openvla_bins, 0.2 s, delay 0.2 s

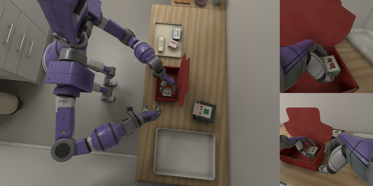R 70 81 892, 13 -40 91, 99 8 -11, 40, tips 15 19 125, 21 74 125, 4 74 126, -12 75 122. L 183 -9 1013, -6 78 63, -100 -10 2, 51, tips 15 -15 124, 24 -81 125, 6 -81 125, -10 -43 56. Base. Camera 1058, 0 -20 -98

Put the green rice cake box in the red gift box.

128 128 128 128 128 128 108 128 128 128 128 128 128 128 128 128 128 128 128 127 130 136 128 128 128 97 128 135 129 128 124 128 128 124 129 128 128 128 128 128 128
